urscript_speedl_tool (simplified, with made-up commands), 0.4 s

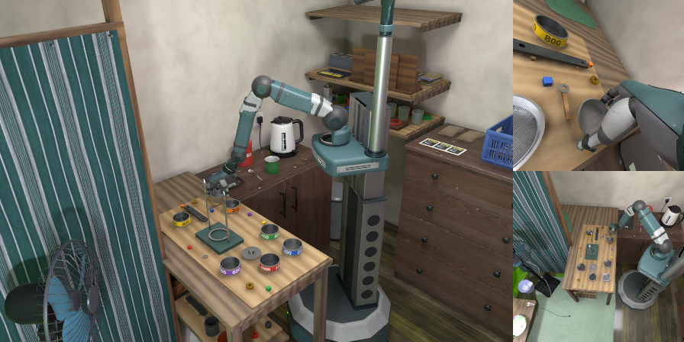R -243 1078 1828, 0 100 0, -99 0 14, 50, tips 15 0 125, 16 88 126, 6 43 71. Base. Camera 1116, -2 46 89, 100 5 0

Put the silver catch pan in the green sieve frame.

speedl(in_tool([0.022, -0.009, -0.074, 0.00, 0.00, -0.04]), a=5)
rq_move(163)
set_thumb([0.000, 0.006, -0.004])
set_index([0.001, -0.005, -0.002])
set_middle([0.000, 0.000, -0.007])
set_base([0.000, 0.000, 0.000])
